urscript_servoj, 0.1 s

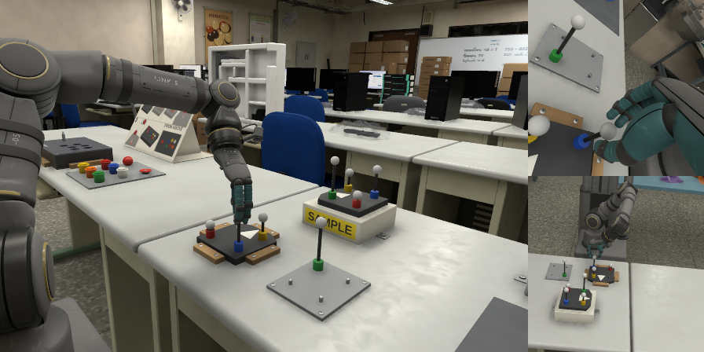R joints 107 -38 104 94 2 91 111, 417 23 86, 0 0 -100, -43 -90 0, 27, tips 12 20 104, 18 60 106, 3 60 105. Torso joints 327. Base. Camera 34 -434 326, 67 69 -28, 72 -69 2
servoj([1.8748, -0.6632, 1.8136, 1.6355, 0.0406, 1.5837, 1.9293])
rq_move(168)
set_thumb([0.012, 0.020, 0.104])
set_index([0.018, 0.060, 0.106])
set_middle([0.003, 0.060, 0.105])
set_torso([0.327])
set_base([0.000, 0.000, 0.0000])

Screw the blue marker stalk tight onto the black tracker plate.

servoj([1.6428, -0.4888, 1.7371, 1.8150, -0.1630, 1.3439, 1.7638])
rq_move(169)
set_middle([0.004, 0.060, 0.105])
